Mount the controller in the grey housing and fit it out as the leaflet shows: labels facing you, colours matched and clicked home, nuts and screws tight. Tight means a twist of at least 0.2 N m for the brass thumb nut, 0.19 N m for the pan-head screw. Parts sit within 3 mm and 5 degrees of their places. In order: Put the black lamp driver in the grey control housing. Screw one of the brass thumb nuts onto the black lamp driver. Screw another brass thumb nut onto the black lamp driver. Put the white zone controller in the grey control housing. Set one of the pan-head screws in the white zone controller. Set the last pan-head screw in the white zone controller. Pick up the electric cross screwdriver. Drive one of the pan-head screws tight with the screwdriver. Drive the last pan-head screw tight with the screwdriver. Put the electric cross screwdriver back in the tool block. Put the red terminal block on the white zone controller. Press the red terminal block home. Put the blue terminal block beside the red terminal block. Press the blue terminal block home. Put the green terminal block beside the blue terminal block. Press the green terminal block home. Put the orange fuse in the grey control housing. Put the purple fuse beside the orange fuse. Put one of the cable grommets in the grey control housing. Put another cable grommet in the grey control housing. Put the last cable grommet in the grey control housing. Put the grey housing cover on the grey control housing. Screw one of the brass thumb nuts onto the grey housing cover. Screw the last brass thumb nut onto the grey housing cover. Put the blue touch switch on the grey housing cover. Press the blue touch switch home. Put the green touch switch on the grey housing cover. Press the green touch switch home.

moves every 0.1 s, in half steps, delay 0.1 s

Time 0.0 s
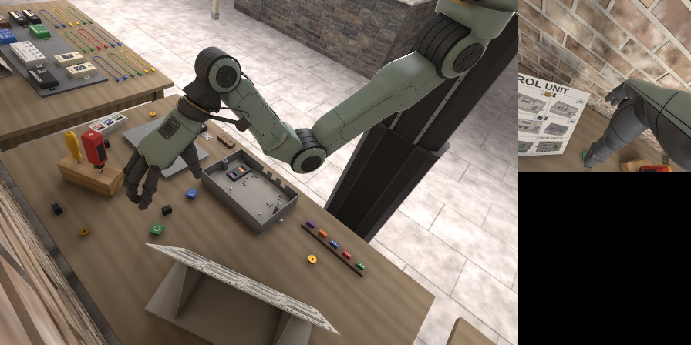C545 R470628353500600500428500431115t519487648i527625649m505626650r484626645e548629397

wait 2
Ri501500500m501500500r500488501
Ri502500500m502500500r500451492
Ri503500500m502500500r502430465
Rm502500500r503440438
Rr504472444
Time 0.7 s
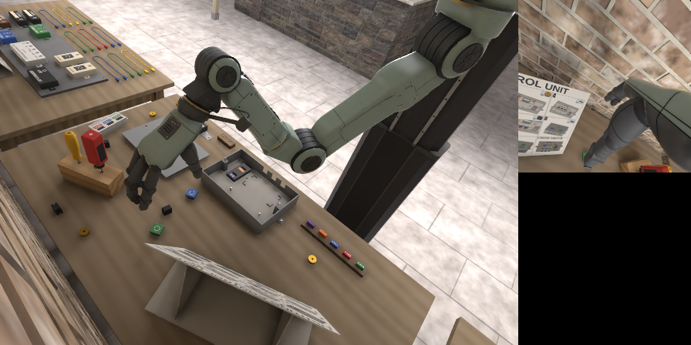C545 R470628353500600500428500431115t519487648i529625649m507626650r483577636e548629398

hold
Rr500500491
hold
B500500501
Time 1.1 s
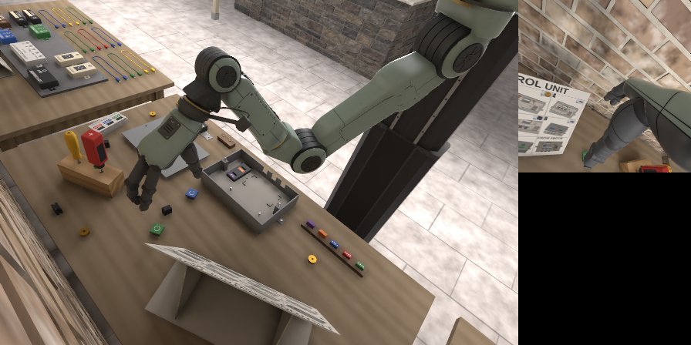C545 R470628353500600500428500431115t519487647i530625649m508626650r487549580e548629397

B498500505
B496500511
B494500516
B493500521
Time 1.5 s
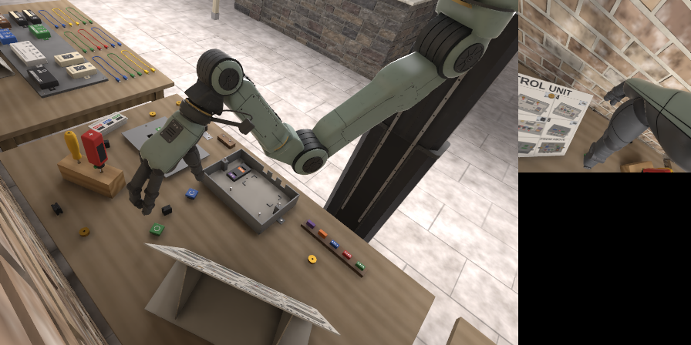C545 R472628351500600500430500429115t519487647i530625649m508626650r487549580e549629397

B491500526
R502500498 B490500531
B488500535
B486499540
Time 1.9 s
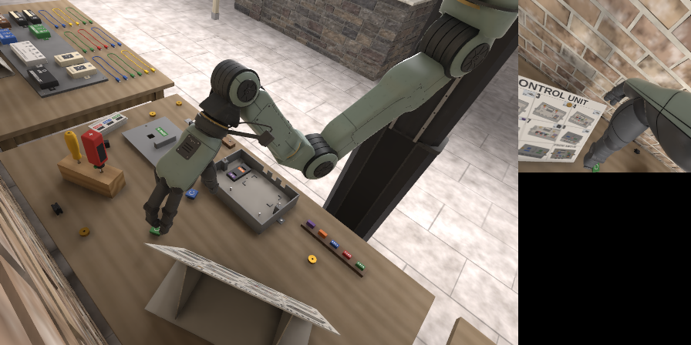C545 R483628340500600500436500423115t519487647i530625649m508626650r487549580e555629393

B485499544
B484499547
B482499550
B480499554
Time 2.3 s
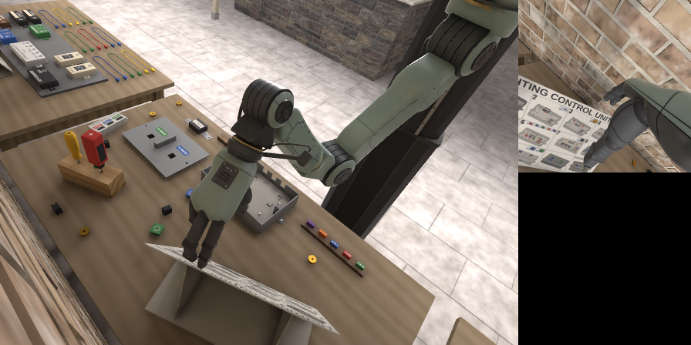C545 R502628326500600500447500415115t519487647i530625649m508626650r487549580e565629389

R502498500 B480499557
B479499560
B478499563
B477499565
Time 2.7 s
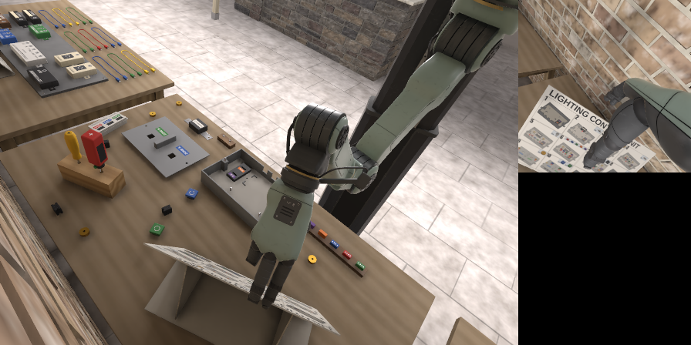C545 R529628312500600500463500407115t519487647i530625649m508626650r487549580e580629385

B477498567
B477498568
B476498567
B476498567
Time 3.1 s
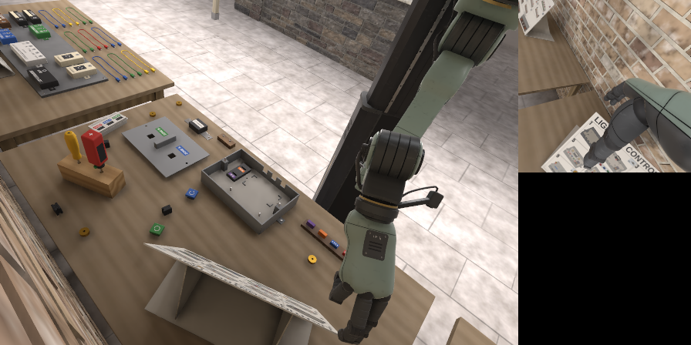C545 R564628301500600500484500401115t519487647i530625649m508626650r487549580e598629383

B476498568
B476498568
B476498567
B477498566
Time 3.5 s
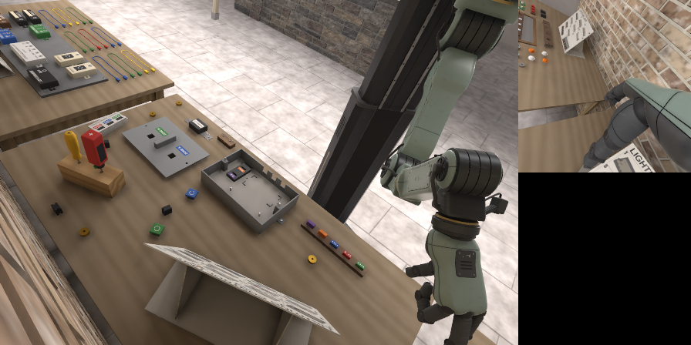C545 R600628299500600500505500400115t519487647i530625649m508626650r487549580e616629386

B477498565
B478498563
B479498561
B479498558
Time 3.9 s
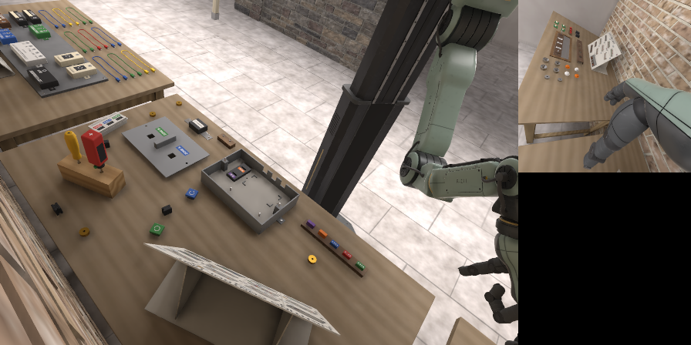C545 R635628303500600500525500403115t519487647i530625649m508626650r487549580e633629392

B480499555
B482499552
B483499550
B484499547
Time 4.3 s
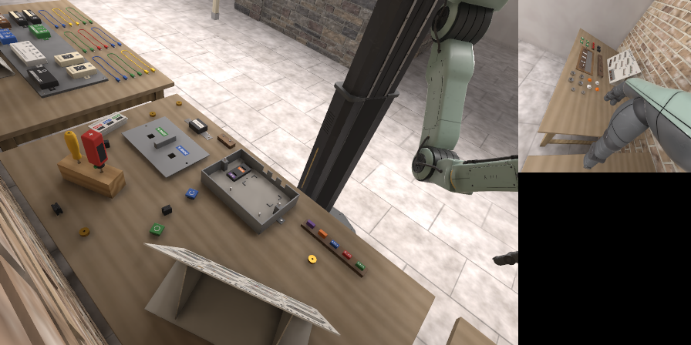C545 R662628313500600500541500409115t519487647i530625649m508626650r487549580e645629400

B485499542
R498500500 B487499538
B489499533
B490499529
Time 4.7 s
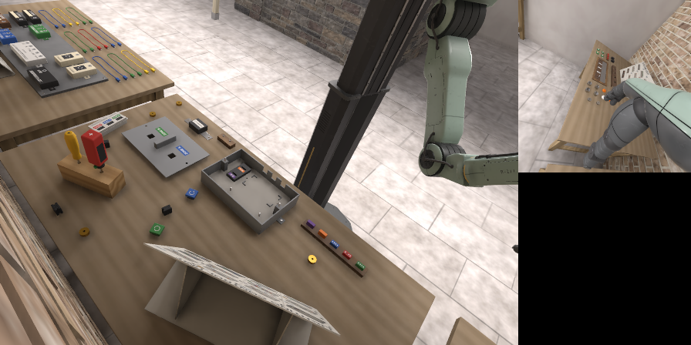C545 R681628323500600500552500415115t519487647i530625649m508626650r487549580e654629408

R500502498 B492499524
B494499519
B495499515
R498500498 B497499510
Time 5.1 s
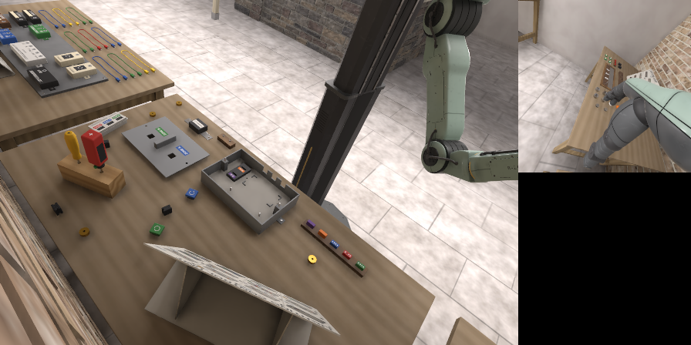C545 R691628329500600500558500419115t519487647i530625649m508626650r487549580e658629412

hold
B497499497
B490499489
B483500477
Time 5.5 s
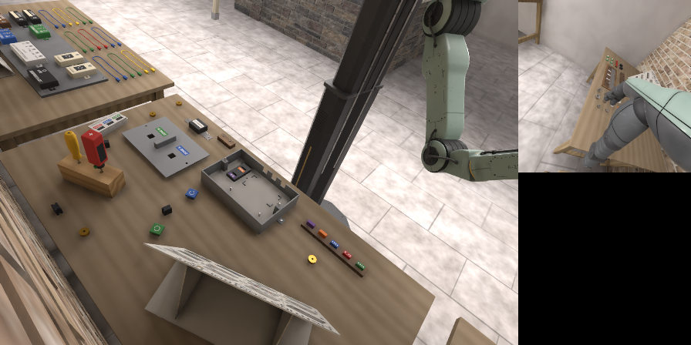C545 R691628330500600501559500419115t519487647i530625649m508626650r487549580e659629414

B476500463
R491496504 B470501454
R494498501 B465501445
B460502439
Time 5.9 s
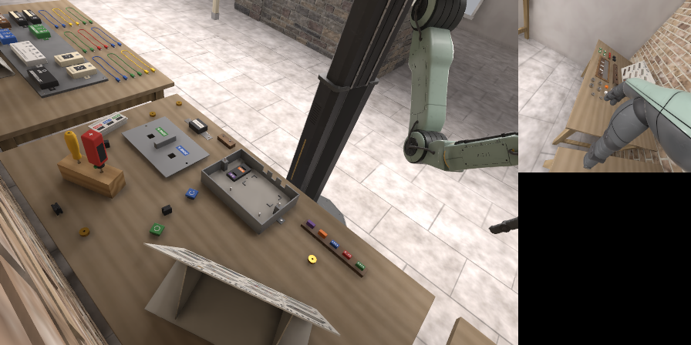C545 R667628335500600500550500414115t519487647i530625649m508626650r487549580e646629420

R500498500 B456503434
B454503431
B452504431
R500500502 B452504431
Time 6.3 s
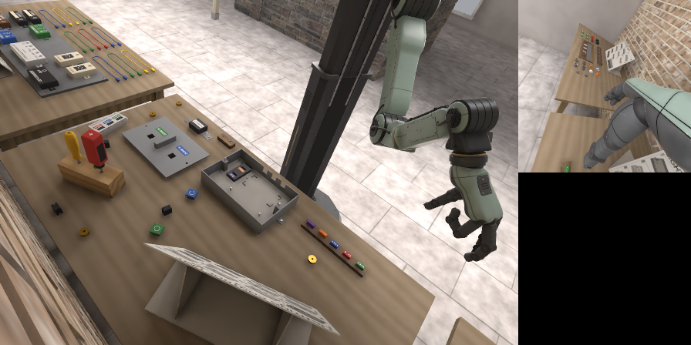C545 R625628348500600500534500406115t519487647i530625649m508626650r487549580e621629435

B453504434
B455504438
B459503444
R504500499 B463503451
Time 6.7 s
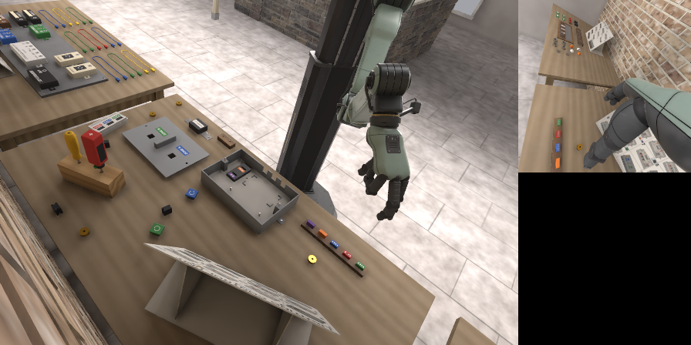C545 R585628371501600500514500401115t519487647i530625649m508626650r487549580e598629457

B468503458
B475502468
R504500497 B482502479
R505502495 B489502488
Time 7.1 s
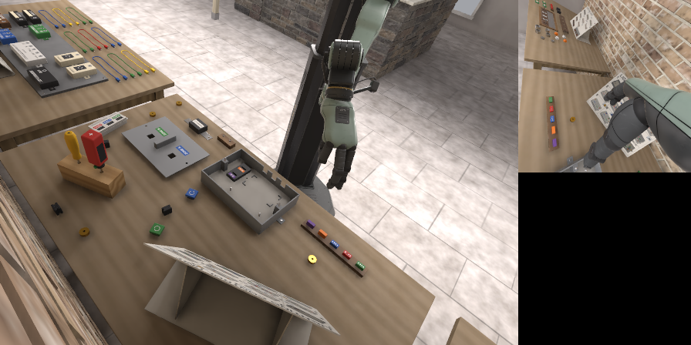C545 R563628389501600500502500400115t519487647i530625649m508626650r487549580e585629474

R505502495
hold
hold
hold
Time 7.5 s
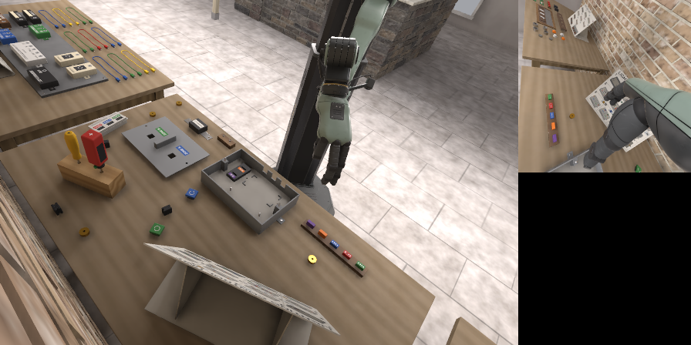C545 R562628390500600500501500400115t519487647i530625649m508626650r487549580e583629478

hold
hold
hold
hold
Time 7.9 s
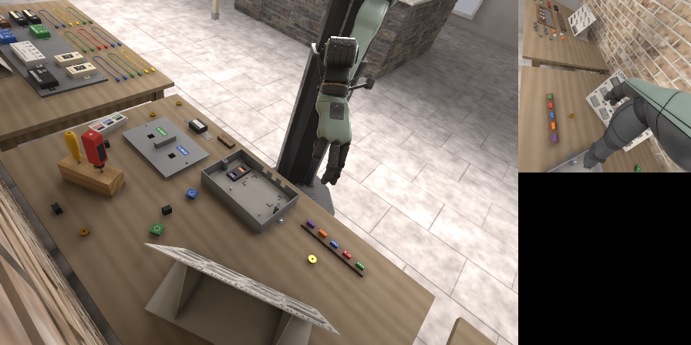C545 R561628391500600500501500400115t519487647i530625649m508626650r487549580e583629478

R500502500 B500500500
R500510500e500512500
R500526500e500528500
R500542500e500540502
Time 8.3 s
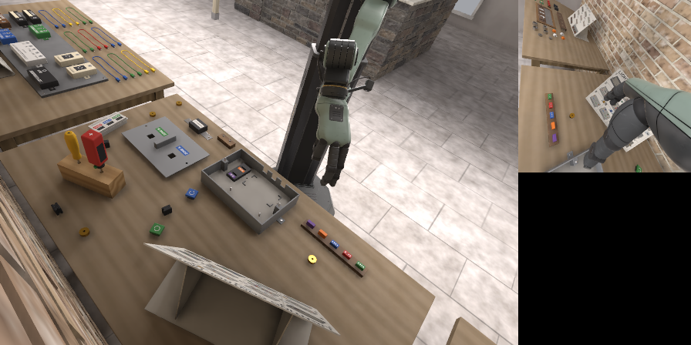C545 R561630390500600500501500400115t519487647i530625649m508626650r487549580e583630478

R500550500e501544504
R500550500e501544504
R500542500e500542500
R500534502e499538496
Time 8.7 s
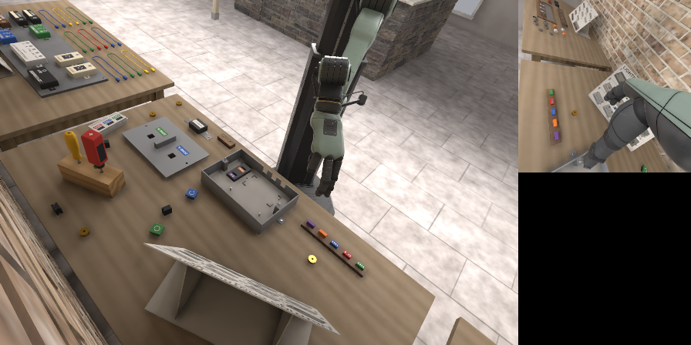C545 R561641390500600500501500400115t519487647i530625649m508626650r487549580e583639478

R500522502e497530495
hold
hold
hold
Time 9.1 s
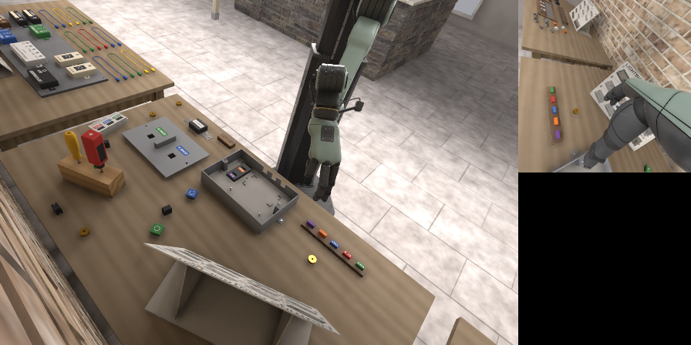C545 R561644390500600500501500400115t519487647i530625649m508626650r487549580e583646478

hold
hold
R482510520500512500500t500503501i500495501m500497500
R462518545500526500500t500506501i500491501m500494500
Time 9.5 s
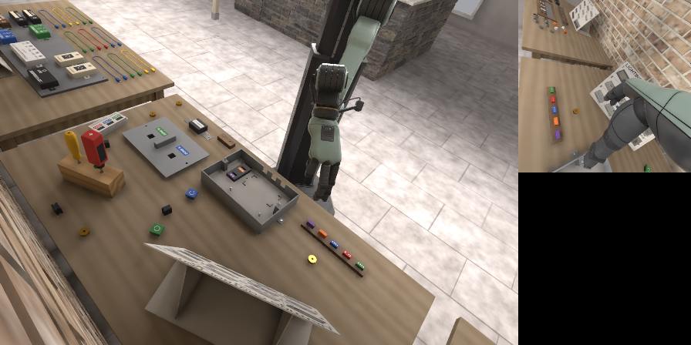C545 R561644391500600500500500400115t519487648i530625649m508626650r487549580e583645478

R451524559500534500500t500509501i500489500m500491500
R448524562500536500500t500510500i500490500m500490500
R446526563500536500500t500510500i500496500m500489500
R446526563502536502500t500504500i500496500m500495500
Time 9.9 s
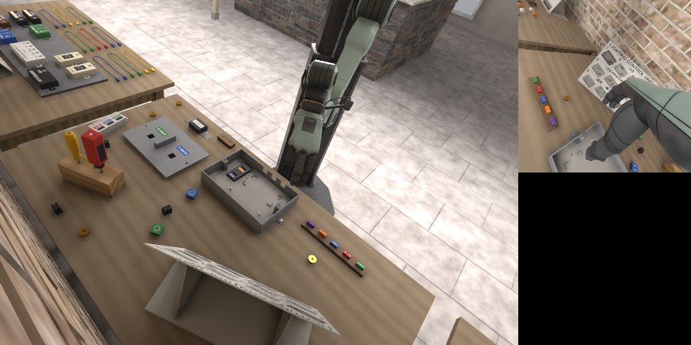C545 R550650404501600499474499403096t520498649i530611650m508615650r487549580e583652487

R446526563502536502500t500504500m500495500
R446524565502538500500t500506500i500497500m500498500r500500499
R446526565502538500500t500501500i500499500m500499500
R446526565502536502500t500503500i500498500m500498500
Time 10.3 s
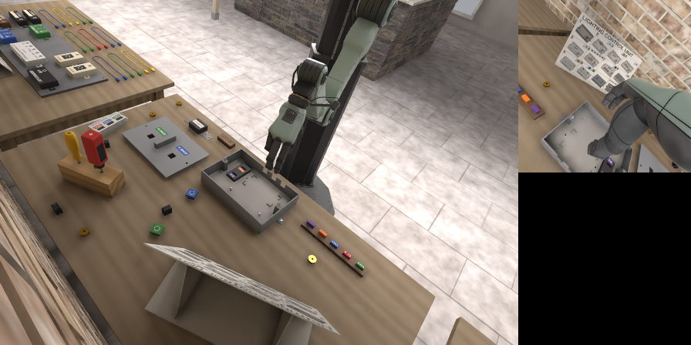C545 R538655419501600500447500415085t520505649i530608650m508609650r487549580e583658496

R448526562500536502500t500499500i501500500m500499500
R448526562500536502500
R446526565502536502500i500501500
R446526563502536500500
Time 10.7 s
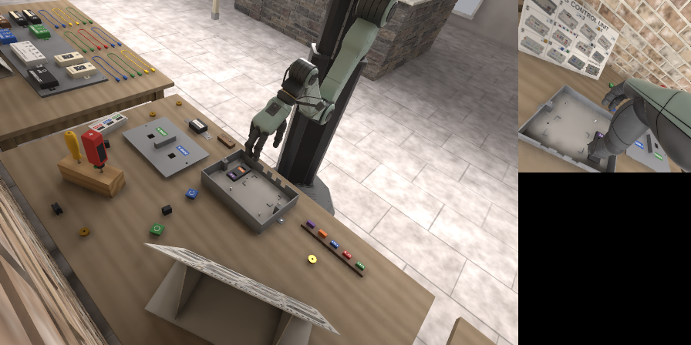C545 R526661433500600499426500433084t520505649i531608650m508608650r487549579e585662505

R446526563502538500500
R446524563500538502500
R448526562500536502500
R448526562502536502500
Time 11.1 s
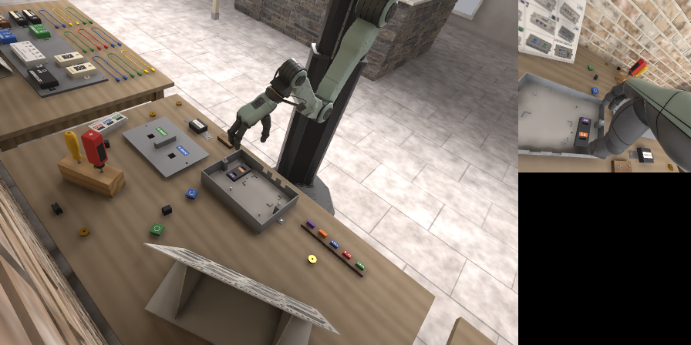C545 R514667447501600499410500457085t520504649i530608650m508608650r487549579e585665511

R446526565502536502500
R446526565502536502500
R446526563500538500500
R446524563500538500500
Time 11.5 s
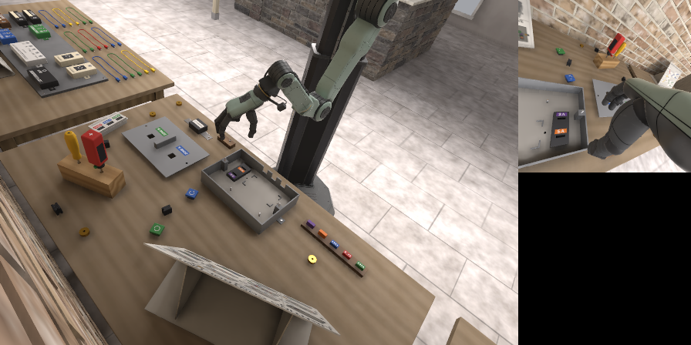C545 R502673462501600500401501484085t520504649i530608650m508608650r487549579e584666516

R446524563502536502500
R446526563502536502500
R446526563500536502500
R446524563500538502500
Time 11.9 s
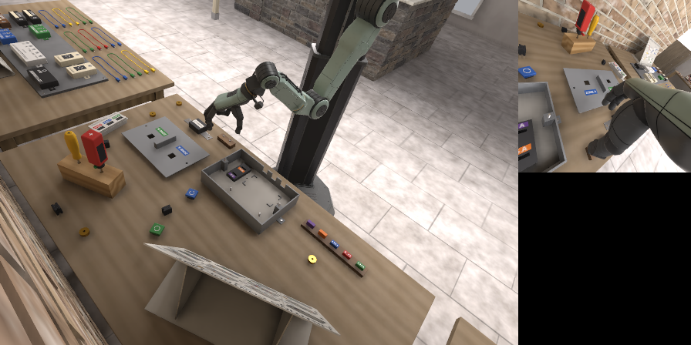C545 R490678476501600500401501512085t520504649i530608650m508608650r487549579e581666519

R448524562502538502500
R448524562502536502500
R446524563500536502500
R445524561500536502500
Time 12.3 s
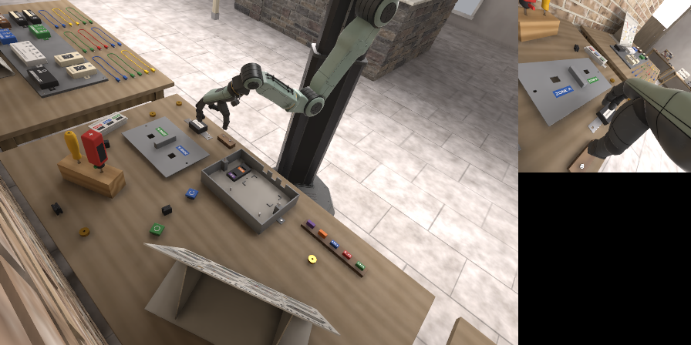C545 R478684490500600500408500540085t520504649i530608650m508608650r487549579e576664520

R447526560502536500500
R449524558500534500500
R457520550500528502500
R469514537502522502500
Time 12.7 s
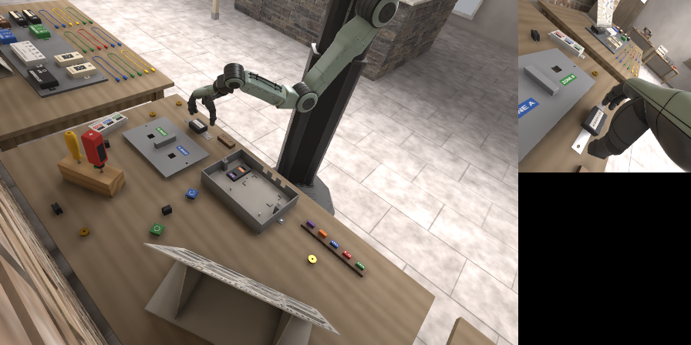C545 R467690504501600499422501563085t520504649i530608650m508608650r487549579e568661521

R483506518502512502500
hold
hold
hold
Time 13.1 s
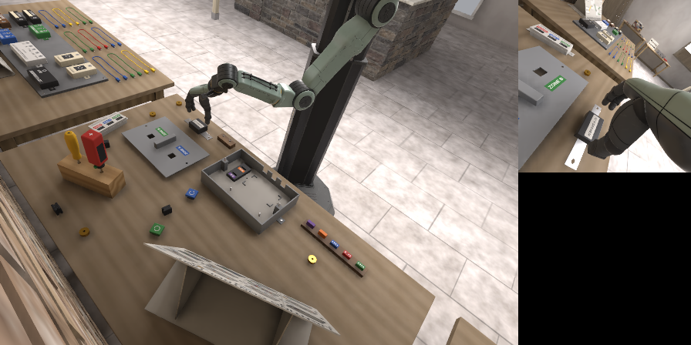C545 R464691508500600500427500569085t520504649i530608650m508608650r487549579e565659521

hold
hold
hold
R497522495
R492546491
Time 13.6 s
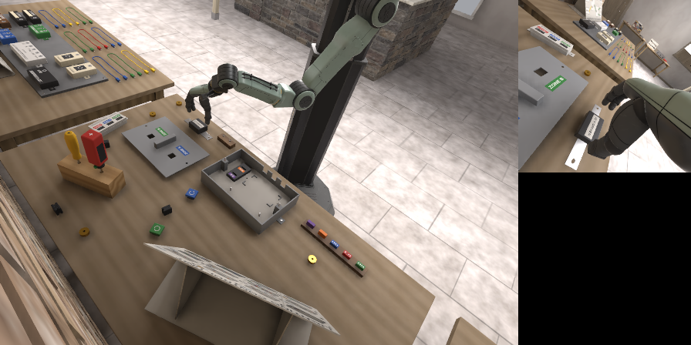C545 R464691507500600500427500569085t520504649i530608650m508608650r487549579e565659521

R495552495
R500544498498500500500
R502534500
R500522502
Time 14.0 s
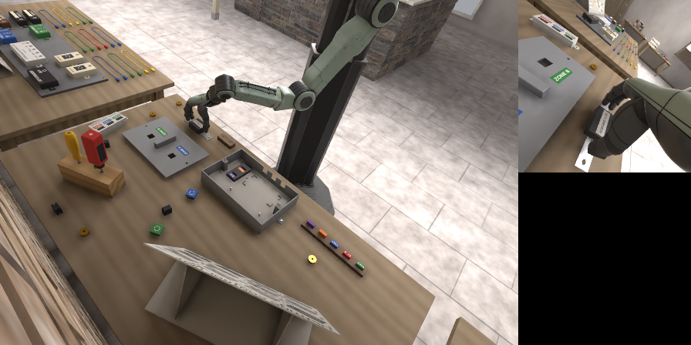C545 R463702506500600500427500569085t520504649i530608650m508608650r487549579e566660521

R500512500
hold
hold
hold
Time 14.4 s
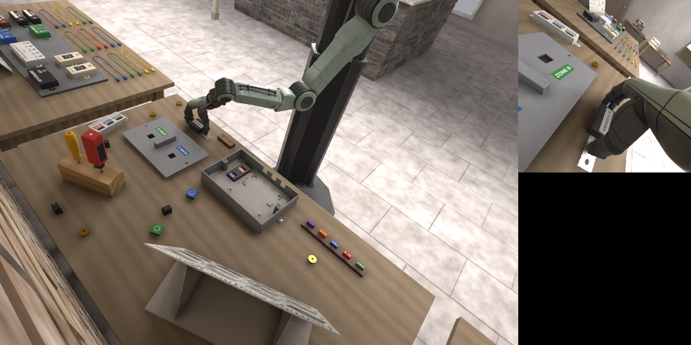C545 R463704506500600500427500569085t520504649i530608650m508608650r487549579e566660522

Rt500502500i500498500m500498500
Rt500505500i500495500m500495500
hold
Rt500505500i500495500m500495500
Rt500504500i500495500m500495500
Rt500504500i500495500m500495500
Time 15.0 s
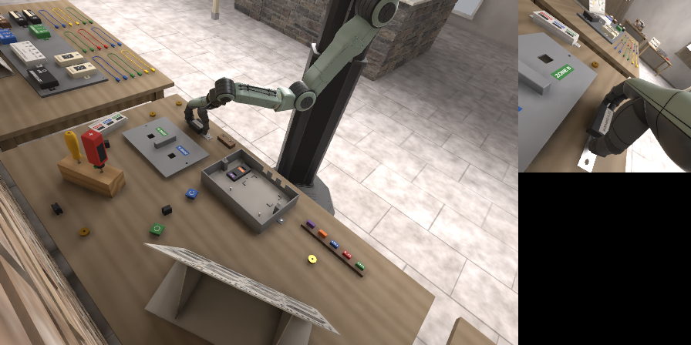C545 R463704506500600500427500569075t520509649i530603650m508603650r487549579e566660522

Rt500504500i500495500m500495500
Rt500504500i500495500m500495500
Rt500504500i500495500m500495500
Rt500499500i501500500m501500500
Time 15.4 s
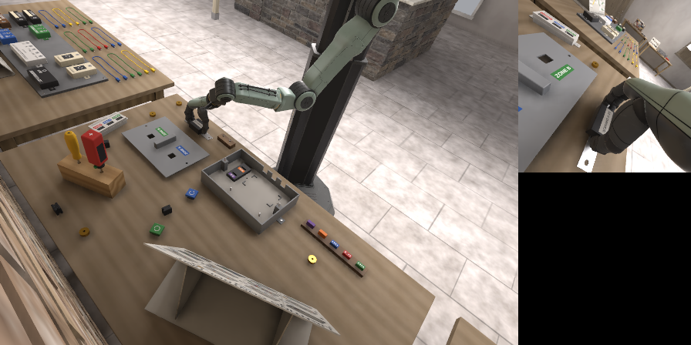C545 R463704506500600500427500569064t520514649i530597650m508597650r487549579e566660522

Rt500512499i500495500m500495499r500500499
Rt501525497i499489499m500489498r500500496
Rt502535494i498484498m499484496
Rt502533494r500500496
Rt503534493i499482497m499482496r500500497
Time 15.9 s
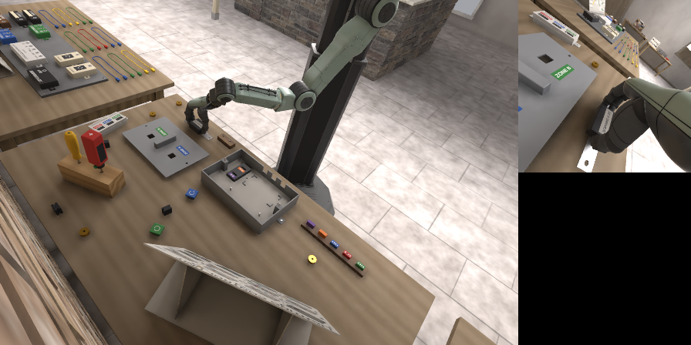C545 R463704506500600500427500569060t520516649i531595650m508596650r487549576e567660522

Rr500500497
Rr500500497
R500494500r500501497
R500464500
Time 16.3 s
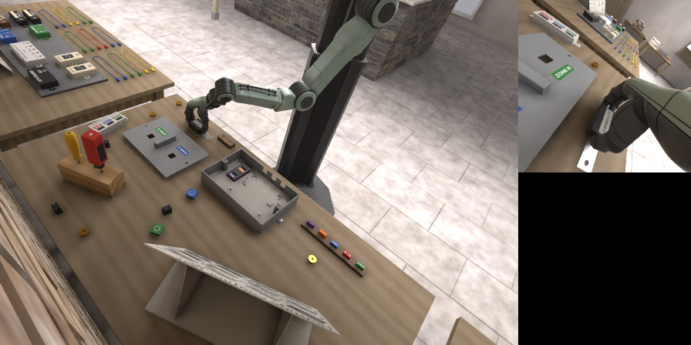C545 R463704506500600500427500569060t520516649i531595650m508595650r487549572e566660522

R500428500r500501497
R504404497500496500500
R506400491502490500500
R513418477502480500500r499502499
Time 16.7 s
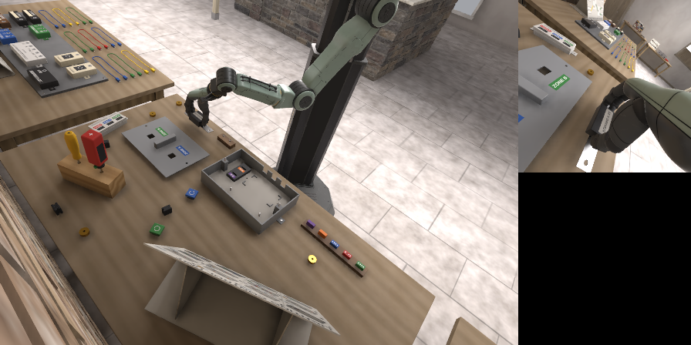C545 R463691506500600500426500568060t520516649i531595650m508595650r487550569e565659521

R519444465500470498500
R525468462500464498500
R525482462500462500500
R523492462500462500500
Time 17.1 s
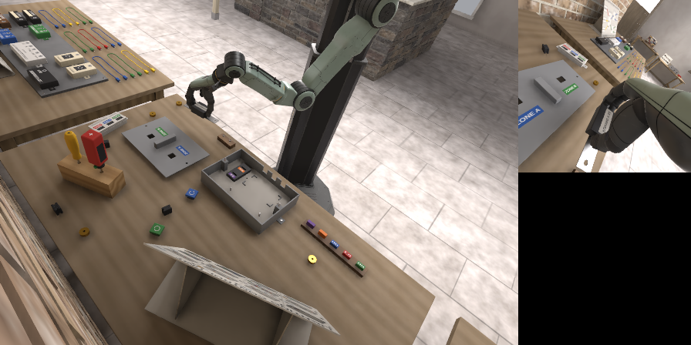C545 R467678499500600500414500551060t520516649i531595650m508595650r486552568e565659520

R523496462500464500500
R522498461500464500500
R524498460498464498500
R525498462498464498500
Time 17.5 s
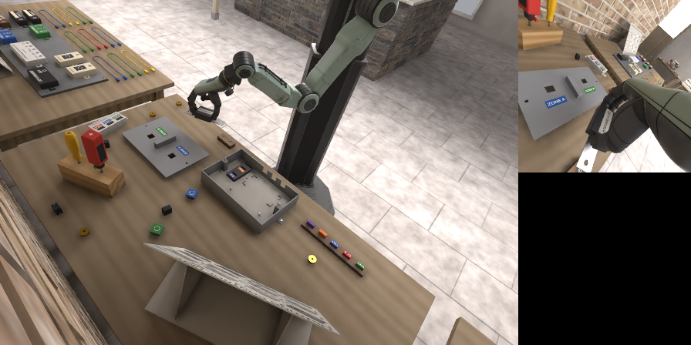C545 R472677491500600501403499524060t520516649i531595650m508595650r486552568e570662520

R523498462500464500500
R523498462500464500500
R523498462498464500500
R523498462498464500500
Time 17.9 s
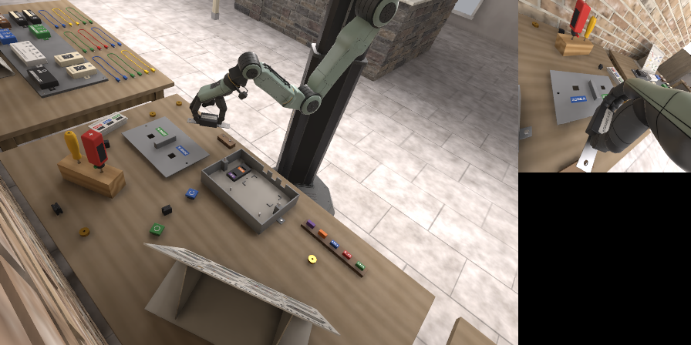C545 R477677482500600501400500496060t520516649i531595650m508595650r486552568e573663521

R523498462500462500500
R525500462500462498500
R523500462498464498500
R523498462498464500500
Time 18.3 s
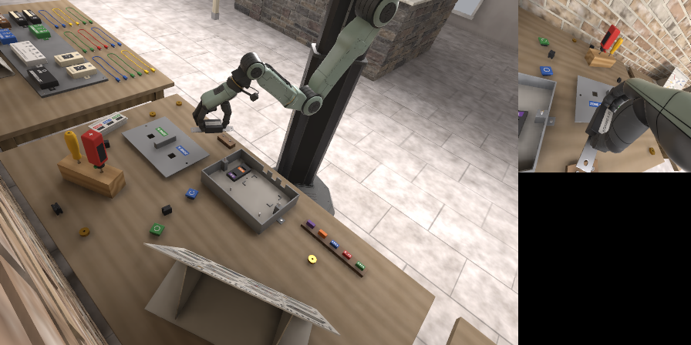C545 R482677473500600501405500467060t520516649i531595650m508595650r486552568e575664521

R522498461500464500500
R522498461500464498500
R523498462500464498500
R523498462498464500500
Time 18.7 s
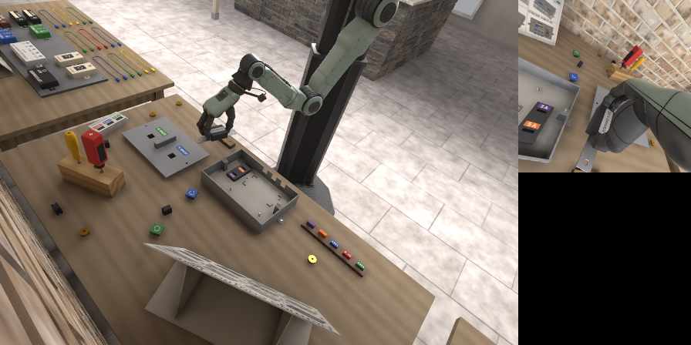C545 R487677464500600501418500442060t520516649i531595650m508595650r486552568e574663520

R523498462498464500500
R523498462500464500500
R521498465500466498500
R514498479500480498500
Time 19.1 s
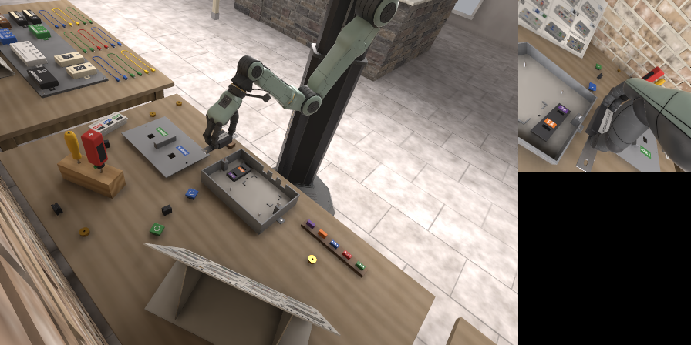C545 R492677456499600501438500422060t520516649i531595650m508595650r486552568e572662519

R505498493498494500500
hold
Rt501534492m500483495r500500499
hold
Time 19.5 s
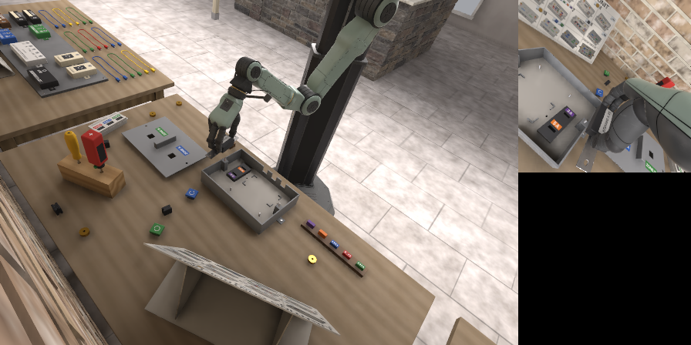C545 R493677453499600500445500416060t520516649i531595650m508595650r486552568e572662518

hold
R511498483500484500500
R522498467500468500500
R522498461500464500500
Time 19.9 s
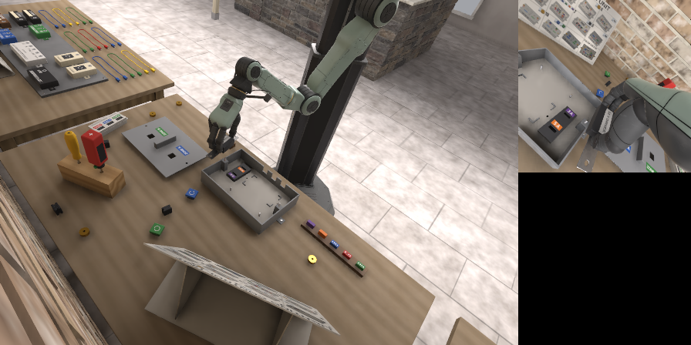C545 R494677452500600500450500414060t519516649i531595650m508595650r486552567e571661517

R523500462502464500500
R523498462500464500500
R523498462500464498500
R523496462500462498500
